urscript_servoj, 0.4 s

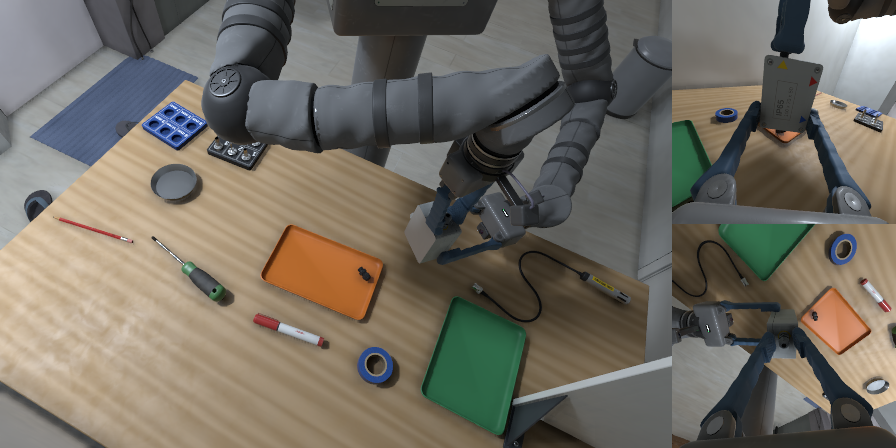R joints 75 19 -69 99 131 -137 -73, 495 -30 984, -1 1 -100, 35 -94 -2, 28. L joints 22 36 -48 96 -55 45 -110, 477 -7 883, 17 -98 0, -98 -17 0, 69. Camera 791 -312 1517, -49 16 -86, 16 98 10
servoj([1.3159, 0.3324, -1.2007, 1.7233, 2.2851, -2.3903, -1.2759]) # right
rq_move(198) # right
servoj([0.3757, 0.6358, -0.8409, 1.6744, -0.9669, 0.7888, -1.9152]) # left
rq_move(114) # left

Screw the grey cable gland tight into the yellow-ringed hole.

servoj([1.3246, 0.3331, -1.2044, 1.7272, 2.2935, -2.3888, -1.2699]) # right
rq_move(134) # left
